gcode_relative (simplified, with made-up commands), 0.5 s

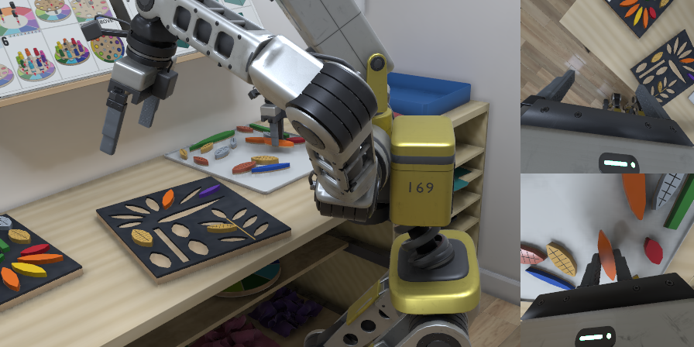R 344 -589 44, 0 0 -100, -23 -97 0, 24. L 364 319 386, 40 -2 -91, -5 -100 0, 110. Base. Camera -46 1120 668, 24 -89 -38, -97 -23 -7

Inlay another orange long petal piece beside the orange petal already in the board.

T1 G91 G1 X47.6 Y82.9 Z13.7 A0.2 B-0.1 C-7.7 S15.4
